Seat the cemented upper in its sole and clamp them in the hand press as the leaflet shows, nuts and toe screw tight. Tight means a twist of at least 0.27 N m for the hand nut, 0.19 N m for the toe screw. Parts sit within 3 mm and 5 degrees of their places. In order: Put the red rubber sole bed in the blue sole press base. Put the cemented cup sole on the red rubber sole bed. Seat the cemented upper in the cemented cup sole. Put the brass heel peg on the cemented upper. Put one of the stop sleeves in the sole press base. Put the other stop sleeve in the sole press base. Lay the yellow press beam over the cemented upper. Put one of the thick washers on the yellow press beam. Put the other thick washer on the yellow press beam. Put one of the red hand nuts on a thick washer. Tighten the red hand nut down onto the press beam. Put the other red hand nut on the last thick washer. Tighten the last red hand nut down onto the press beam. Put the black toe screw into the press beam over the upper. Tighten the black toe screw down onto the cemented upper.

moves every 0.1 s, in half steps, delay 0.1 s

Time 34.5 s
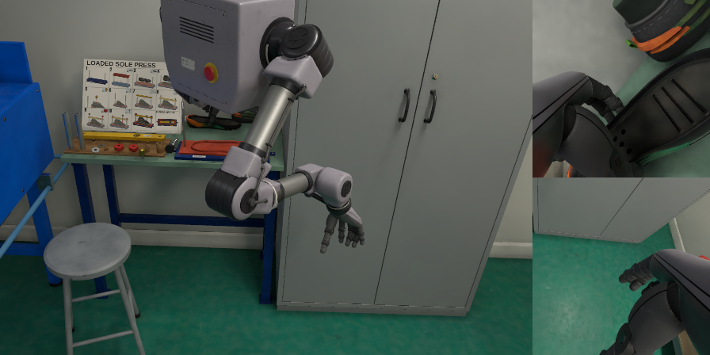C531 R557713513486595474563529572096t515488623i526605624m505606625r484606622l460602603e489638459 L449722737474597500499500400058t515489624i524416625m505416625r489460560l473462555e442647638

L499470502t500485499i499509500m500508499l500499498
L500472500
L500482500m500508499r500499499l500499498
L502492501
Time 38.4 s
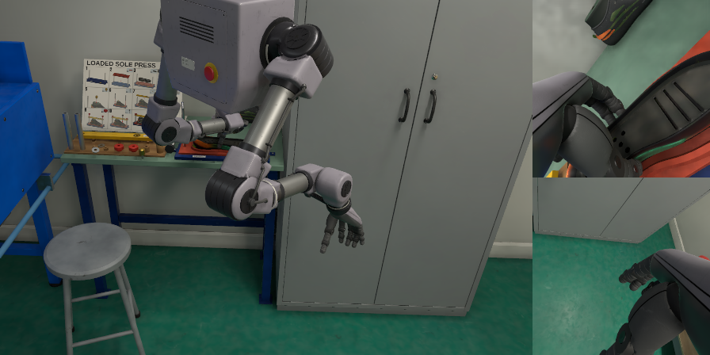C531 R557713514486595474563529572096t515488623i526605624m505606625r484606622l460602603e489638459 L464717676476597502500502400051t514486624i523420625m505420625r488457556l472460551e426662586

Lm500499500
Lt499500500i500499500m500499500
Lt500501500i500499500m500499500
Lt500504500i500495500m500495500
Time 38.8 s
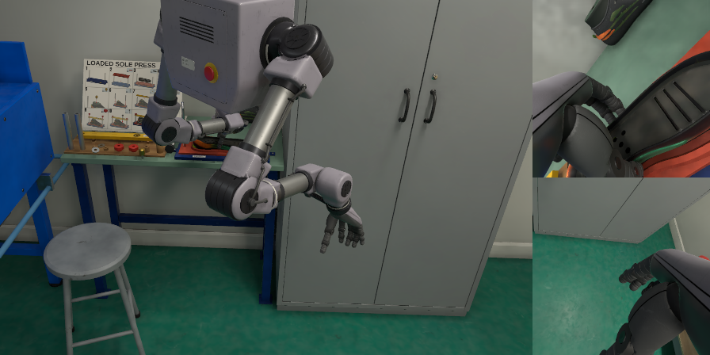C531 R557713514486595474563529572096t515488623i526605624m505606625r484606622l460602603e489638459 L464717676476597502500502400055t514488624i524418625m505418625r488457556l472460551e426662586

Lt501509500i501492500m500491500r500502504l500502504
Lt501511500i501489500m500489500r500503506l500501504
Lt501510500m500491500r500503507l500501504
Lt500505500m500496500r500501506l500501504
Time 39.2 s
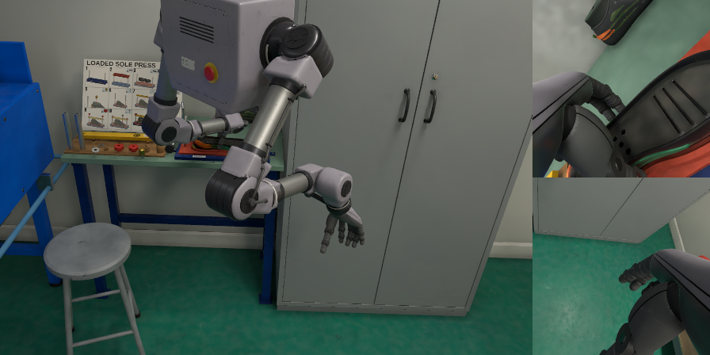C531 R557713514486595474563529572096t515488623i526605624m505606625r484606622l460602603e489638459 L464717676476597502500502400075t515498625i525408626m505408626r489460561l473461554e426662586

Li500499500l500501504
Ll500501504
Lr500500501
hold
hold
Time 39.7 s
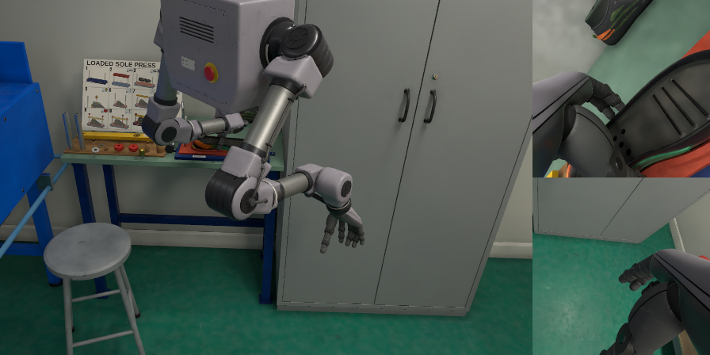C531 R557713514486595474563529572096t515488623i526605624m505606625r484606622l460602603e489638459 L464717676476597502500502400080t515501625i525405626m505406626r489460566l473462560e426662586

L504468501
L511438506t500499500i500501500m500501500
L522430537502502494500t500495500i500505500m500505500
L534444568501504488500t500492500i499508500m500508500
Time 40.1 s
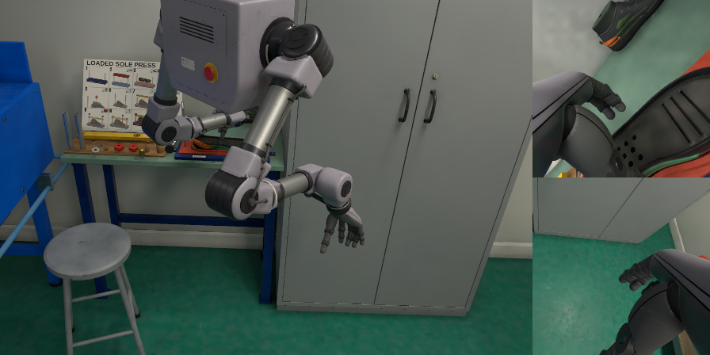C531 R557713513486595474563529572096t515488623i526605624m505606625r484606622l460602603e489638459 L465709677476597503500503400079t515500625i525406626m505406626r489460566l473462560e426661587

L539456595504506485500t500490500i499510500m500510500
L542464604504506485500t500489500i499510500m500511500
L539472607504504485500t500489500i499511500m500511500
L535478607502504484500t500491500i500504500m500505500
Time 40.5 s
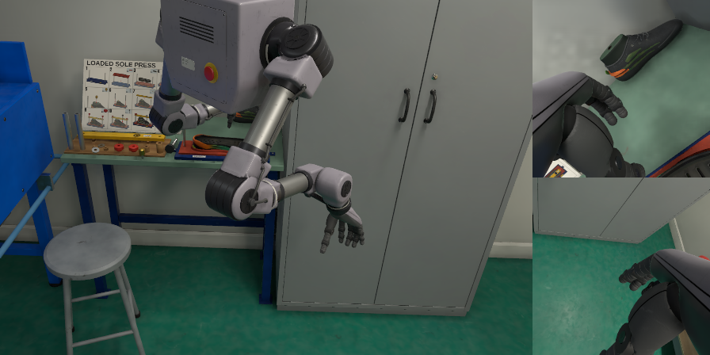C531 R557713514486595474563529572096t515488623i526605624m505606625r484606622l460602603e489638459 L474701696486599505496505400055t515489625i524418626m505419626r489460566l473462560e428661603

L531482608502502484500t500498500i500505500m500504500
L528484612502502484500t500498500
L527486613500500483500t500496499i500504499m500504499l500500499
L523488615502500481500t500499500i500501500m500501500l500501500
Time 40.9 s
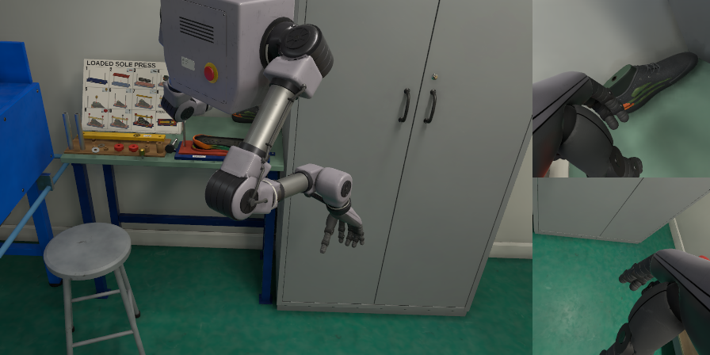C531 R557713514486596474563529572096t515488623i526605624m505606625r484606622l460602603e489638459 L480698719497600506495506400044t515483625i523424626m505424626r489460566l473462560e434657621

L520490613501498478500t500499500
L520494610502496474500m500499500
L526500612503496470500
L531504601501496468500l500499500
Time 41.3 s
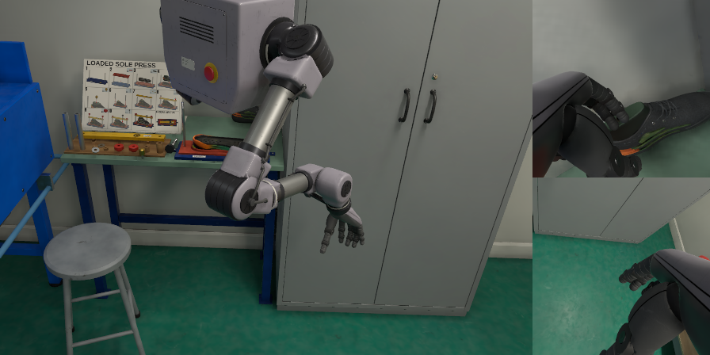C531 R557713513486595474563529572096t515488623i526605624m505606625r484606622l460602603e488638459 L485696742514599506498506400042t515482624i523424626m505425625r489460566l473463560e444648638

L521504561501496478500
L509502522
hold
L500504497
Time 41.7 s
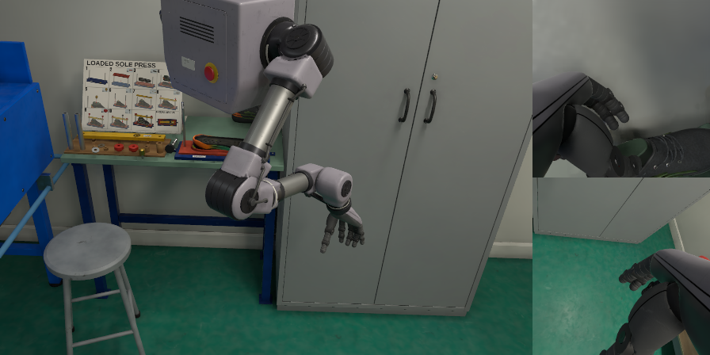C531 R557713514486595474563529572096t515488623i526605624m505606625r484606622l460602603e489638459 L489696753526596506500506400042t515481624i523424626m505425625r489460566l473462560e454639648

hold
hold
L503516500
L503530500
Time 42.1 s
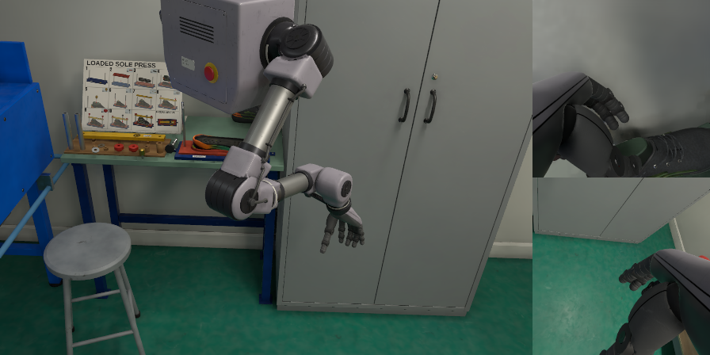C531 R557713514486595474563529572096t515488623i526605624m505606625r484606622l460602603e489638459 L489696753526596507500507400042t515481624i523424626m505425625r489460566l473462560e454639648

L504534501
L503530502
L503526502
L502520501
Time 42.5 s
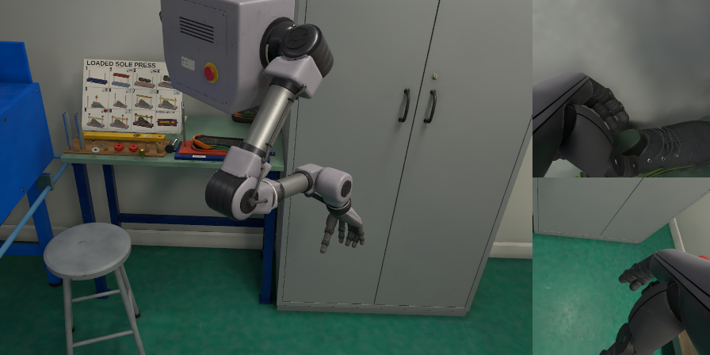C531 R557713514486595474563529572096t515488623i526605624m505606625r484606622l460602603e489638459 L490703753526596507500507400042t515481624i523424626m505425625r489460566l473462560e458637649

L501512498
hold
hold
Lt500498500i500502500m500502500
Lt500495500i499506500m500505500
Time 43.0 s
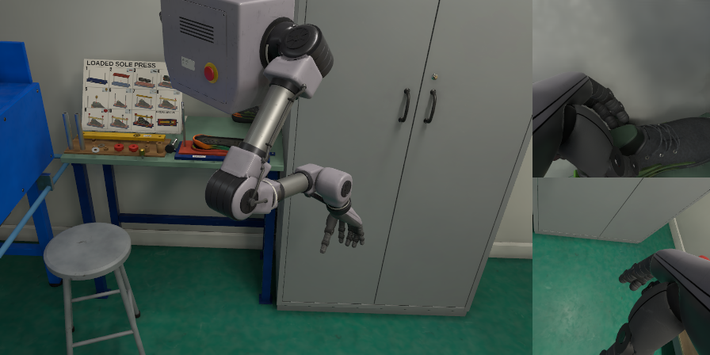C531 R557713513486595474563529572096t515488623i526605624m505606625r484606622l460602603e489638459 L490705753526596507500507400042t515481624i523424626m505425625r489460566l473462560e460636650

Lt500495500
Lt500495500i499506500m500505500
Lt500496500i499506500m500505500
Lt500496500i499506500m500501500
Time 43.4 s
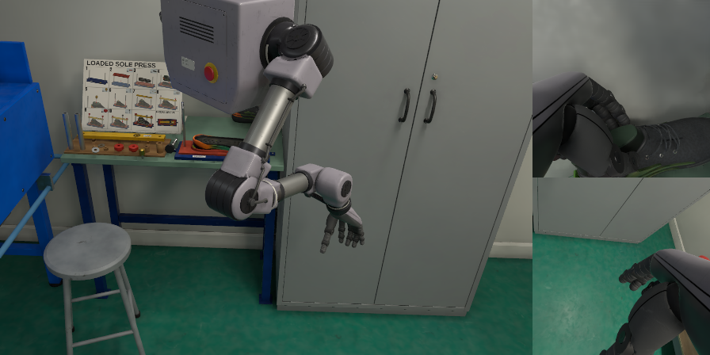C531 R557713514486595474563529572096t515488623i526605624m505606625r484606622l460602603e489638459 L491705753526596507500507400032t515477624i522430626m505429625r489460566l473462560e460636650

Lt500496500i499506500m500499500
Lt500494499i500504499m500504499
Lt502479493i499511496m500512496r500499498l500500498
L500502500t504466486i499518493m500518493r500500497
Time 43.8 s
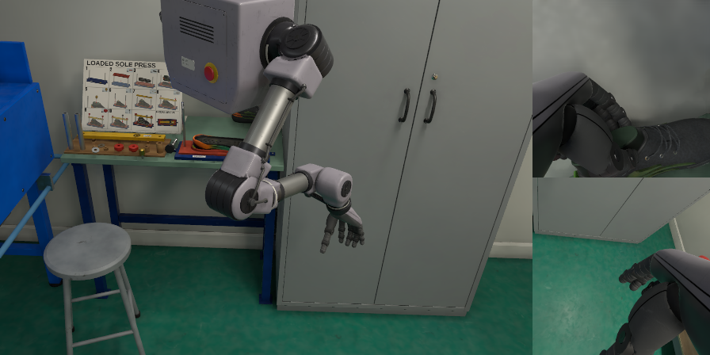C531 R557713514486595474563529572096t515488623i526605624m505606625r484606622l460602603e489638459 L491705754526596507500507400026t515474625i522434626m505431625r489460566l473462560e460635650

Lt504463483i498521492m500518492l500500497
L500500500i498521492m500519492r500500497
L500496500r500500497l500500498
L499486502l500500498
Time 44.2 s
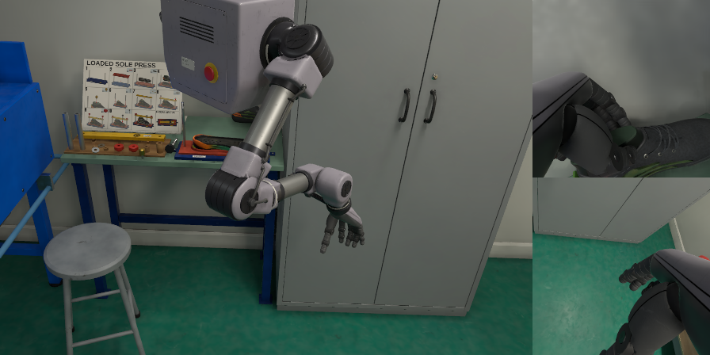C531 R557713513486595474563529572096t515488623i526605624m505606625r484606622l460602603e489638459 L491705753526596507500507400021t515470623i522436625m505433625r489460562l473462557e461635650

L499474502r500500497l500500498
L500464503
L499466504r500499497l500499498
L500472503
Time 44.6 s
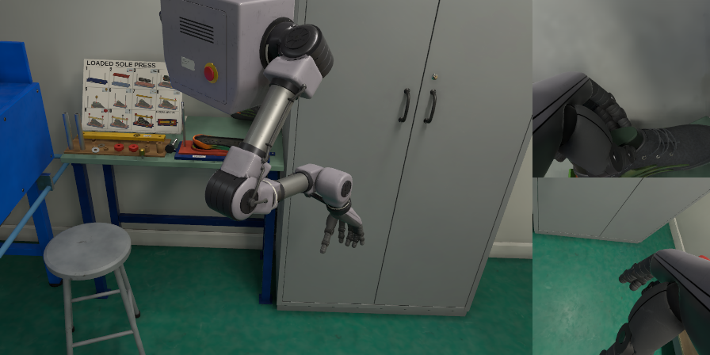C531 R557713513486595474563529572096t515488623i526605624m505606625r484606622l460602603e489638459 L490701753525596507500507400020t514470624i522437625m505433625r489460559l473462554e458637649

hold
Lt506465484r500499499l500499498
hold
hold
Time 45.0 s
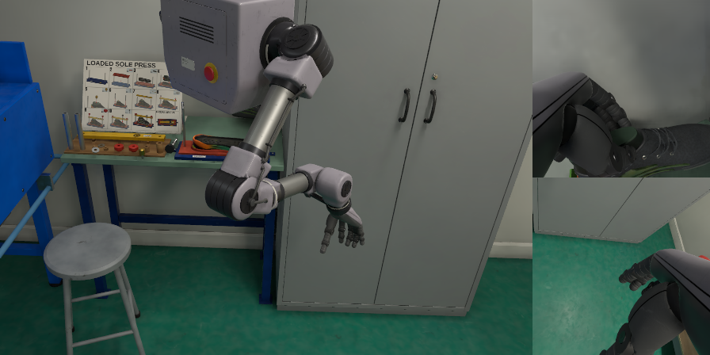C531 R557713513486595474563529572096t515488623i526605624m505606625r484606622l460602603e489638459 L490699753526596507500507400020t514470624i522437625m505433625r488458557l472461552e456638649

Lr500499499l500499499
L499496504
hold
L499494504
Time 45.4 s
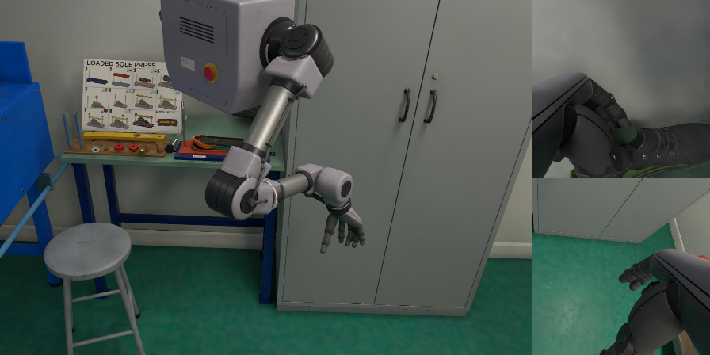C531 R557713513486595474563529572096t515488623i526605624m505606625r484606622l460602603e489638459 L490699753526596507500507400020t514470624i522437625m505434625r488457556l472460551e456638649

hold
hold
L500496503
L488492489501500498500
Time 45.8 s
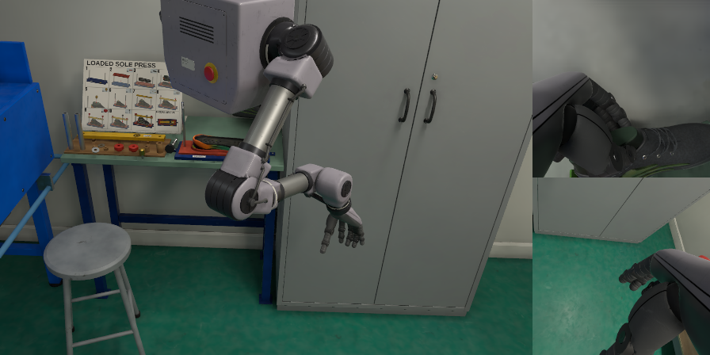C531 R557713513486595474563529572096t515488623i526605624m505606625r484606622l460602603e489638459 L490699754526596507500507400020t514470624i522437625m505434625r488457556l472460551e457638649

L466482462501498496500
L447474435501496496500
L444468418502496497500
L453464412
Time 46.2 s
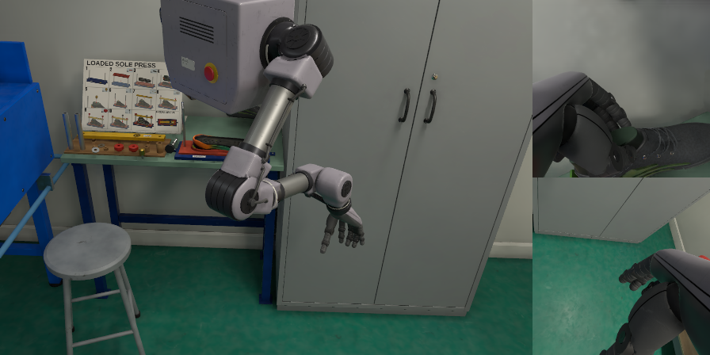C531 R557713513486595474563529572096t515488623i526605624m505606625r484606622l460602603e489638459 L483696744527596508503508400020t514470624i522437625m505434625r488457556l472460551e443645642

L463462407503498500500
L465464403
L468468400502500501500
L469470402
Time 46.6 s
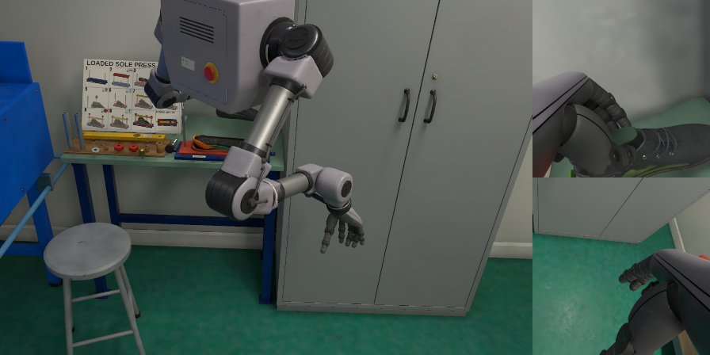C531 R557713513486595474563529572096t515488623i526605624m505606625r484606622l460602603e489638459 L475689725527596511504510401020t514470624i522437625m505434625r488457556l472460551e420649629

L474474402502502501500
L474478398
L474484398501502498500
L473488397500502497500
